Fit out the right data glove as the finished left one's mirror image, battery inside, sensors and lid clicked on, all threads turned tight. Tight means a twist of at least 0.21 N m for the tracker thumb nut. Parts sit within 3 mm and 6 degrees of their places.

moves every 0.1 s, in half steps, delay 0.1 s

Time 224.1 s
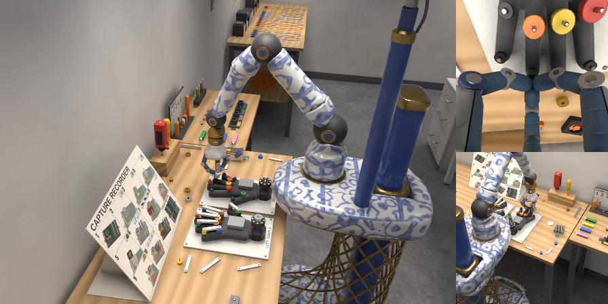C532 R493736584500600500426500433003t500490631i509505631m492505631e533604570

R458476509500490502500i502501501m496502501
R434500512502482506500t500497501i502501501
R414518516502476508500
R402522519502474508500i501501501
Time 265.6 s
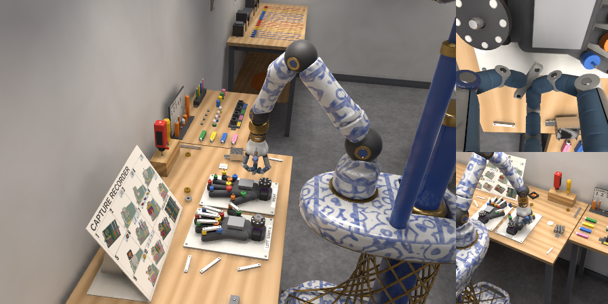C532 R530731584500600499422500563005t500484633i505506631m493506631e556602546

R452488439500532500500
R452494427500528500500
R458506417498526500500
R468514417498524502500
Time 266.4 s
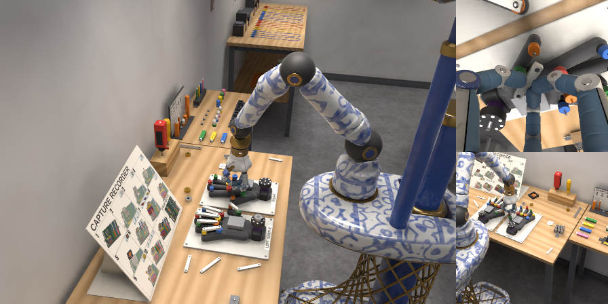C532 R515731557500600499451501587005t500484633i505506631m493506631e551603525

hold
hold
hold
R500502500500498500500
R498506500500496500500
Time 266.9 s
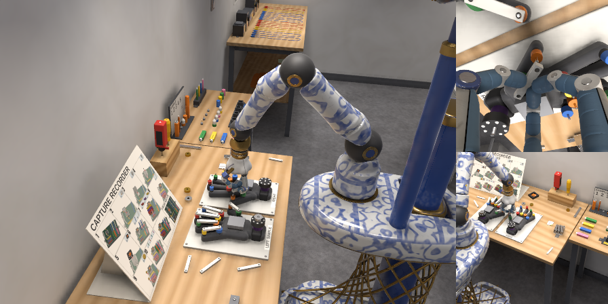C532 R514732555500600499452501588005t500484633i505506631m493506631e551604524

R498510500
R498512500
R500512500
R500510500
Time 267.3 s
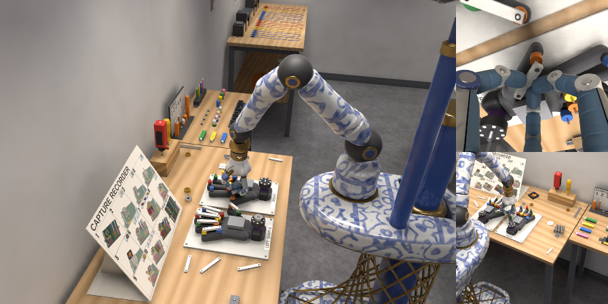C532 R514734555500600499451501587005t500484633i505506631m493506631e550605525

R500510500
R500512500
hold
R500504500
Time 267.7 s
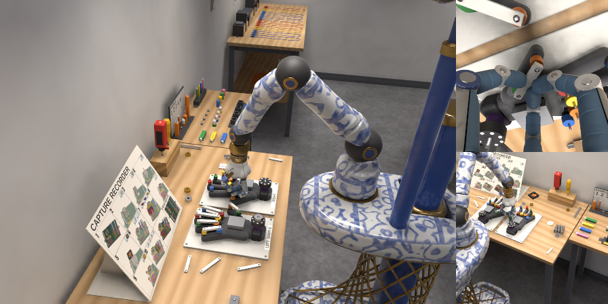C532 R514736555500600499451501587005t500484633i505506631m493506631e548606526

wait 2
Rt500512492i490491489m510492490
Rt500505497i495496496m505496496
Rt500499500i500500501m500500501
Ri501501500m499501500
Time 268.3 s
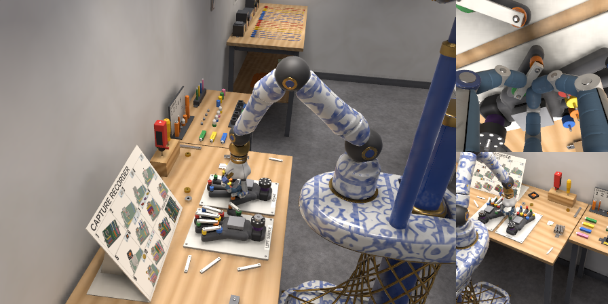C532 R514737555500600499451501587006t500484633i505506631m493506631e548607526

Rt500498500i502501500m498501500
Rt500498500i502501499m498501499
Rt500496500i503502500m497502500
Rt500498500i505502500m496502500
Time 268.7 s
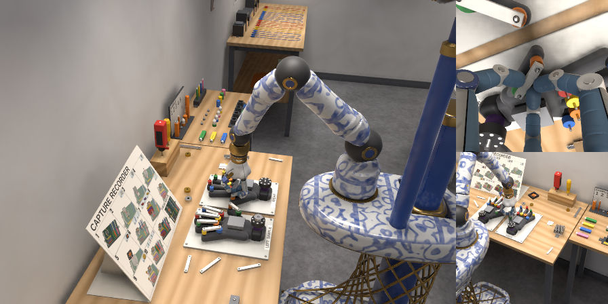C532 R514737555500600499451501587010t500482633i507507632m491507631e548606526

Rt500501500i506502501m496501501
Rt500503500i505501501m497500501
Rm497500501
R500496500i502500500m498500501
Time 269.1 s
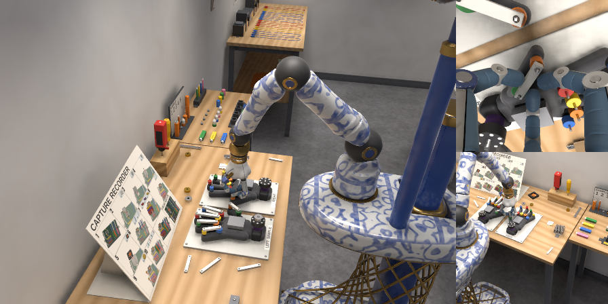C532 R514737555500600499451501587017t500482633i512509632m487508632e548606526

R500492500i502500500
R502482494500496500500t500497500i504501500m497502501
R502472486500492500500m497502500
R501476478500482500500
